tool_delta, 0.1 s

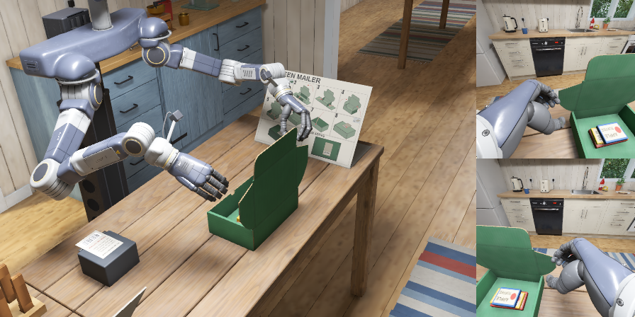R -93 710 1087, 49 79 37, 69 -8 -72, 28, tips 15 25 124, 21 67 125, 4 68 125, -12 69 122, -27 71 109. L 131 744 1399, -22 79 -57, -89 8 45, 29, tips 15 -24 125, 21 -68 125, 4 -68 125, -12 -69 122, -27 -72 109. Base. Camera 959, -3 50 86, 100 6 0

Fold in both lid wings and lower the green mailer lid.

R478545513497516513497t500504500i500498500m500500500r500500500l500500500 L501451498505516486499t500499500i500499500m500500501r500500500l500500500 B500500500
